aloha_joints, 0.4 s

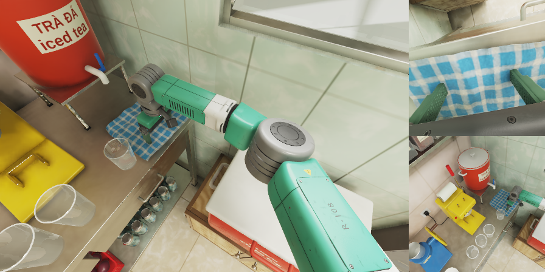R joints 59 77 -82 62 75 -85 1, 579 -309 794, 11 0 -99, -1 100 0, 100. Torso joints 22. Base. Camera 238 -61 1325, 29 -48 -82, -85 -52 0
[1.035, 1.343, -1.427, 1.076, 1.302, -1.479, 0.014, 0.91, 0.022, 0.000, 0.000, 0.000]

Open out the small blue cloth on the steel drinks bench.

[1.005, 1.397, -1.411, 1.091, 1.317, -1.498, 0.137, 0.82, 0.023, 0.000, 0.000, 0.000]
